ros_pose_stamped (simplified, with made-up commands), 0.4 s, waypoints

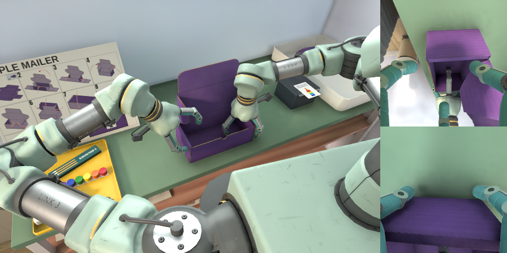R 485 -104 23, 11 -10 -99, -93 35 -14, 94, tips 0 -56 146, 48 28 146, -47 27 146. L 419 120 131, 16 -55 -82, 81 55 -21, 84, tips 0 50 147, 44 -25 147, -43 -24 146. Base. Camera -54 230 665, 67 -18 -73, -26 -97 0
right_pose: {position: {x: 0.4848, y: -0.1038, z: 0.0230}, orientation: {x: -0.565, y: 0.822, z: -0.072, w: 0.019}}
right_gripper: {position: 0.0942}
right_thumb: {thumb_x: 0.0000, thumb_y: -0.0555, thumb_z: 0.1463}
right_index: {index_x: 0.0484, index_y: 0.0275, index_z: 0.1464}
right_middle: {middle_x: -0.0469, middle_y: 0.0271, middle_z: 0.1455}
left_pose: {position: {x: 0.4194, y: 0.1202, z: 0.1307}, orientation: {x: 0.418, y: 0.856, z: -0.224, w: 0.203}}
left_gripper: {position: 0.0845}
left_thumb: {thumb_x: 0.0000, thumb_y: 0.0504, thumb_z: 0.1470}
left_index: {index_x: 0.0445, index_y: -0.0252, index_z: 0.1467}
left_middle: {middle_x: -0.0430, middle_y: -0.0238, middle_z: 0.1463}
base: {forward: 0.0000, left: 0.0000, turn_left: 0.000}

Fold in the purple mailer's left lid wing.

right_pose: {position: {x: 0.4840, y: -0.1031, z: 0.0094}, orientation: {x: -0.563, y: 0.822, z: -0.091, w: 0.007}}
right_gripper: {position: 0.1142}
right_thumb: {thumb_x: 0.0000, thumb_y: -0.0553, thumb_z: 0.1463}
right_index: {index_x: 0.0486, index_y: 0.0279, index_z: 0.1464}
right_middle: {middle_x: -0.0741, middle_y: 0.0381, middle_z: 0.1424}
left_pose: {position: {x: 0.3813, y: 0.1076, z: 0.1346}, orientation: {x: 0.409, y: 0.862, z: -0.244, w: 0.173}}
left_gripper: {position: 0.0844}
left_thumb: {thumb_x: 0.0000, thumb_y: 0.0503, thumb_z: 0.1470}
left_index: {index_x: 0.0442, index_y: -0.0254, index_z: 0.1467}
left_middle: {middle_x: -0.0438, middle_y: -0.0250, middle_z: 0.1463}
